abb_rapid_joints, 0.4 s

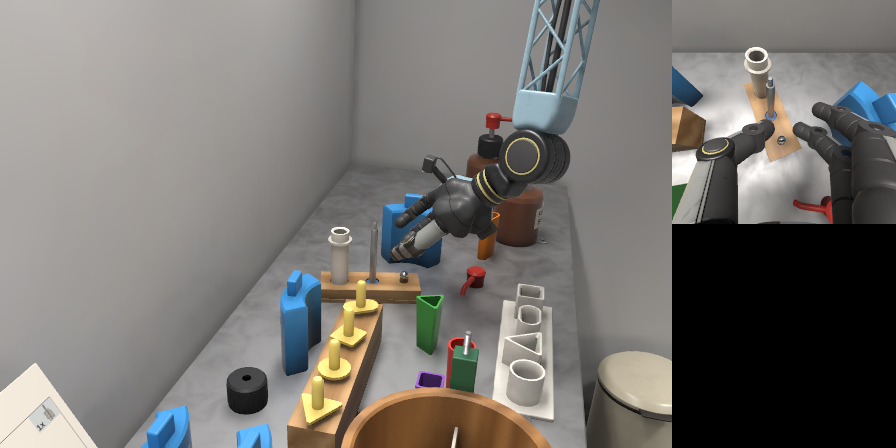R joints 36 54 20 128 15 -47 62, 691 -211 106, 66 -27 -70, -32 -94 6, 24, tips 0 -25 176, 30 45 178, 0 22 178, -30 76 179. Torso joints 642. Base. Camera 707 830 623, 10 -90 -42, -99 -11 1
MoveAbsJ [35.8,54.1,20.4,127.6,14.6,-47.2,62.4], vmax, fine, tool0;
g_MoveTo 24.1;
Set_thumb [0.0,-25.1,176.3];
Set_index [30.3,45.0,178.4];
Set_middle [0.0,22.3,178.1];
Set_ring [-30.3,76.4,179.2];
Set_torso [642.5];
Set_base [0.0,0.0,0.0];

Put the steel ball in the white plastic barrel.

MoveAbsJ [35.7,58.2,19.9,126.5,12.9,-50.0,62.8], vmax, fine, tool0;
g_MoveTo 24.3;
Set_thumb [0.0,-24.8,175.8];
Set_index [30.3,44.7,178.3];
Set_middle [0.0,22.7,178.5];
Set_ring [-30.3,71.2,179.3];
Set_base [0.2,0.0,0.0];
